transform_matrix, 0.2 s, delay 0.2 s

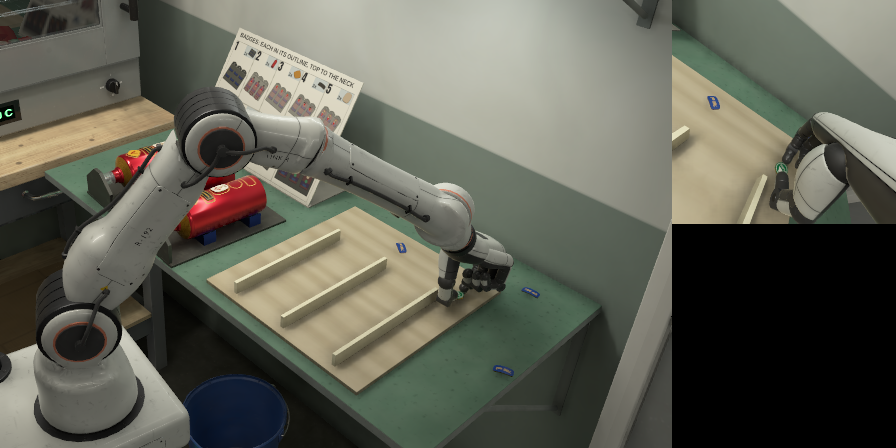R 738 -152 16, 1 1 -100, 99 13 1, 6, tips 24 46 155, 25 84 157, 9 62 101, -14 58 90, -30 56 82. Base. Camera -223 -925 949, 53 65 -55, 80 -60 7
matrix: -0.133 0.991 0.008 0.738 0.991 0.133 0.015 -0.152 0.013 0.010 -1.000 0.016; gripper: 0.006; thumb: 0.024 0.046 0.155; index: 0.025 0.084 0.157; middle: 0.009 0.062 0.101; ring: -0.014 0.058 0.090; little: -0.030 0.056 0.082
base: 0.000 0.000 0.000

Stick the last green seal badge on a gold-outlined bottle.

matrix: -0.133 0.991 0.012 0.738 0.991 0.133 0.008 -0.150 0.006 0.013 -1.000 0.006; gripper: 0.004; thumb: 0.024 0.047 0.154; index: 0.025 0.083 0.157; ring: -0.014 0.058 0.091
